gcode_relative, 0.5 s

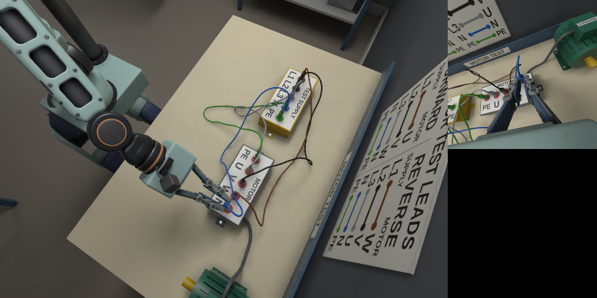R 558 -88 131, 72 4 -70, -2 -100 -8, 11. Base. Camera 631 -142 700, -21 28 -94, 86 50 -5

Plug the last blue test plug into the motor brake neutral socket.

G91 G1 X1.4 Y-1.8 Z-21.5 A-3.6 B-0.4 C0.3 S0.0
